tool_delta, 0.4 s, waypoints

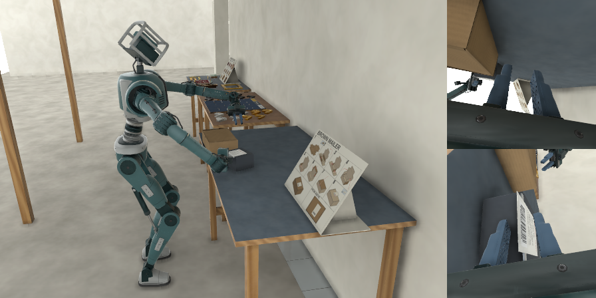R -2 670 1730, 18 17 97, 5 -99 16, 32. L 82 645 2246, 13 62 -77, 99 0 17, 26. Base. Camera 1567, -1 34 94, 100 2 0

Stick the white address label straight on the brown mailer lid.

R500500500500500500468 L500500500 B500500500
